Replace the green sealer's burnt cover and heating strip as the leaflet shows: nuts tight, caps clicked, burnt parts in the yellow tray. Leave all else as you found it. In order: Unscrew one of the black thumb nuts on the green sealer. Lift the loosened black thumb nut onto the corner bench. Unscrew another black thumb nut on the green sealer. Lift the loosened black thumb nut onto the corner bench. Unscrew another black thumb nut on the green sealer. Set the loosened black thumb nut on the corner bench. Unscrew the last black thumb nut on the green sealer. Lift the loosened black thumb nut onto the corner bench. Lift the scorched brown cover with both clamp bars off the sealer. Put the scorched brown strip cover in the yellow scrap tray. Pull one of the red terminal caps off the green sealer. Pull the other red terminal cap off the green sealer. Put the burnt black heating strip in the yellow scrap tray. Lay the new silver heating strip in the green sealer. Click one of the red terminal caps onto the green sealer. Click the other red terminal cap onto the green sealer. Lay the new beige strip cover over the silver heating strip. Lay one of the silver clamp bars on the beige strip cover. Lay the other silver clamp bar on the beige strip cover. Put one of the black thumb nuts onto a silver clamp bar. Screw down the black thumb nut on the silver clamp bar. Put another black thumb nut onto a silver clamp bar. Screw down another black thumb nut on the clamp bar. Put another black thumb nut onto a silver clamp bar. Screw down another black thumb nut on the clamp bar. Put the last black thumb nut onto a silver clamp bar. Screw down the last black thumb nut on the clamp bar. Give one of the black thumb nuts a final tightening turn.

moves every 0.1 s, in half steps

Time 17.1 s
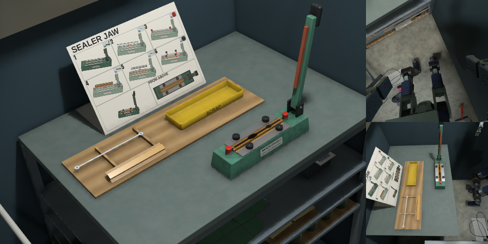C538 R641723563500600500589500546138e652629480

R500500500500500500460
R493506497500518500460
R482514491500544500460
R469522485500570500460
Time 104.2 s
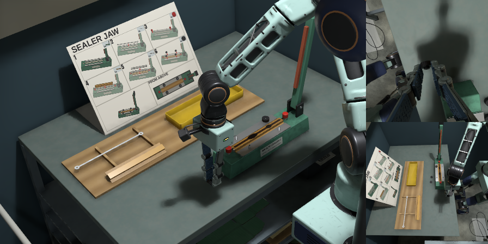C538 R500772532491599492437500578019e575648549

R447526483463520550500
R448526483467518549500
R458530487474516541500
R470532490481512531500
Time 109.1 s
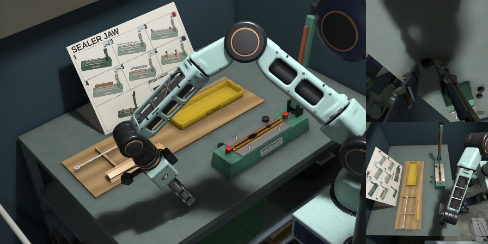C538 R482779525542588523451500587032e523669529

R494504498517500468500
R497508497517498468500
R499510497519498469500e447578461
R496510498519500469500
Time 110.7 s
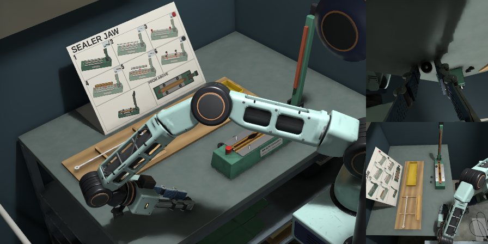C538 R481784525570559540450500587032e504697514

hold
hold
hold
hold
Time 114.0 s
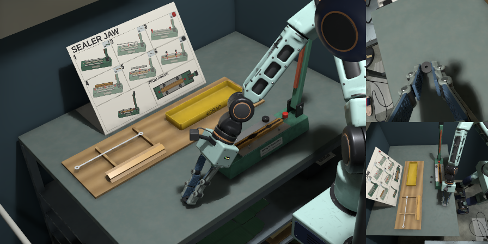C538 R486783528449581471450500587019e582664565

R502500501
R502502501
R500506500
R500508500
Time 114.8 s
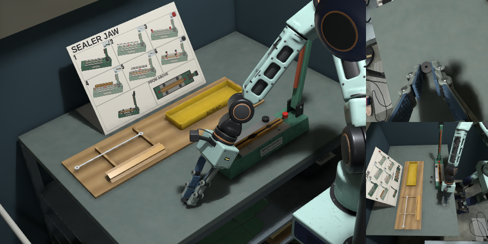C538 R486784528449581471450500587019e582665565

hold
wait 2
R500500500500500500516
hold
hold
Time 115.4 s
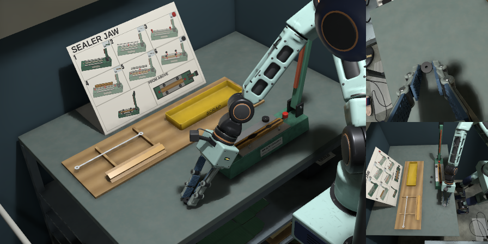C538 R486784528449581471451500587030e582664565

hold
hold
hold
R501486498
R502466501500502500500
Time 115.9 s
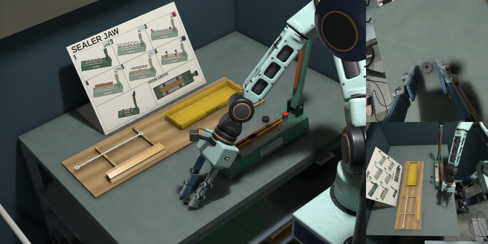C538 R487783528449581471450500587036e582664565

R504440506501512498500
R508426512502524496500
R517434522502544494500
R526450532500562494500
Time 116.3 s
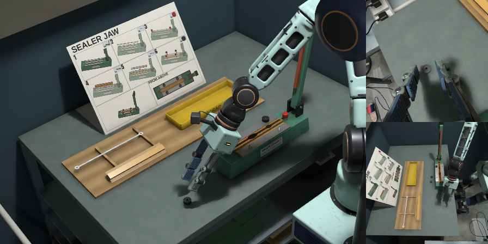C538 R489769531447583482468500595036e588649551

R527462535501566492500
R521476528500552494500
R512490518500536496500
R511498515500528496500
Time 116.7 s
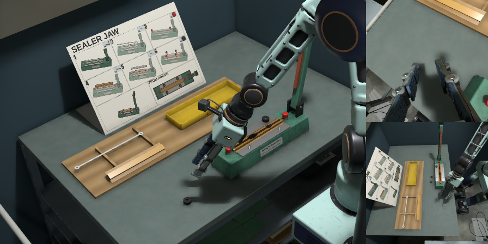C538 R493764536447585502504500600036e583634526

R510498513500524496500
R511496511500524496500
R512496513500526496500
R512496513499526497500
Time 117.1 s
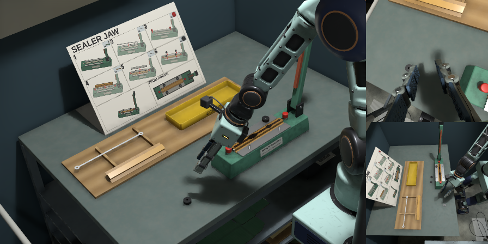C538 R496763539451587511524500597036e579631515

R512496513501526498500
R512498513502524496500
R509496510500522496500
R510496513499522497500
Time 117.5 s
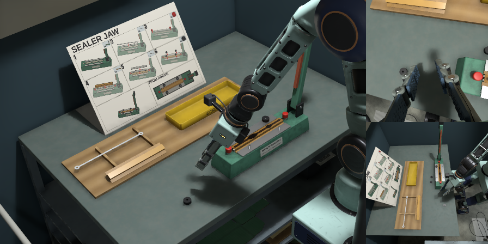C538 R498763542457588520543500590036e575630506

R512496513499522497500
R509496510499522497500
R508496512499522497500
R510498513499520497500
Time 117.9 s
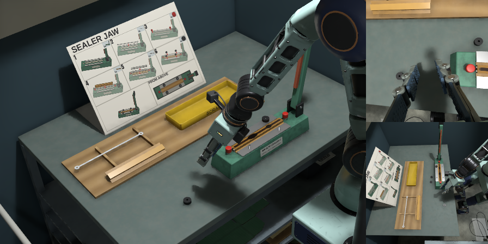C538 R500762545462589526558501582036e572630500

R510498513499520497500
R510498513499522497500
R508498512499522497500
R514496519497534497500e493502497
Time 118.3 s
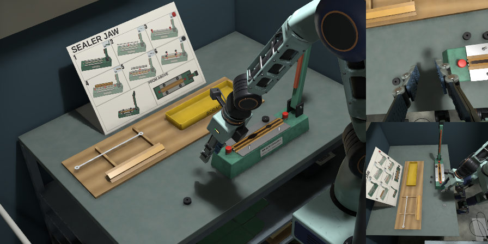C538 R502762547468590531570500572036e571630497

R531494534491568494500
R544492550488598493500
R546492551487608495500
R548492552486610498500
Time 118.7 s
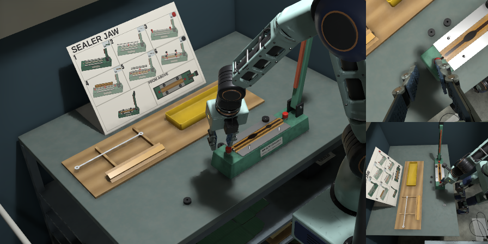C538 R511760556494593535599500516036e565631498

R550490553485610500500
R548490552486610503500
R545492549489606506500
R547492549489606511500
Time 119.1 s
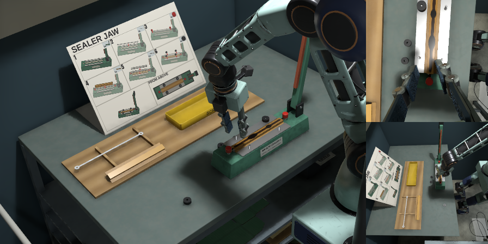C538 R521758567516597520578500437036e556635503

R546492551491608511500
R546492551495608513500
R544490550497608514500
R546490551500608515500
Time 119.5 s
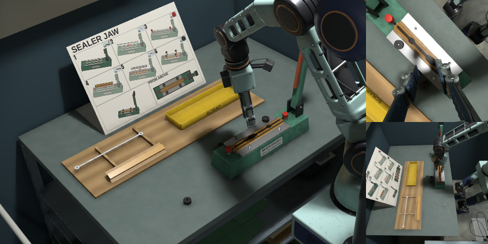C538 R531756578515599501506500400036e551638511

R544492552503606514500
R542496550505604513500
R541506547508598512500
R535518540510582508500
